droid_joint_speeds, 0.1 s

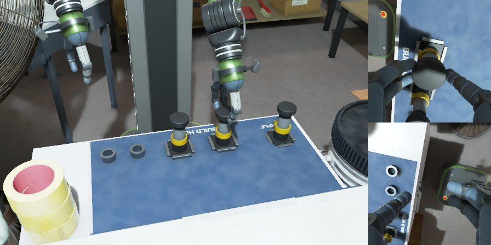R joints 16 -17 115 23 -65 143, 410 -275 197, 0 0 -100, -96 -29 0, 51, tips 0 -35 145, 12 33 146, -12 34 147. L joints -23 7 77 -24 -51 -141, 536 64 112, -2 0 -100, 99 11 -2, 39, tips 0 29 145, 12 -27 146, -12 -28 147. Torso joints 821. Base. Camera 1228 -201 663, -76 17 -63, 22 98 0

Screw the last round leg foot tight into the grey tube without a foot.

[0.00, 0.00, 0.00, 0.00, 0.00, 0.00, 0.59, 0.000, 0.000, 0.000, 0.000, 0.000, 0.000, 0.000, 0.000, 0.000, 0.10, -0.03, 0.03, 0.56, 0.10, -0.91, 0.80, 0.000, 0.000, 0.000, 0.000, 0.000, 0.000, 0.000, 0.000, 0.000, 0.000, 0.000, 0.000, 0.00]
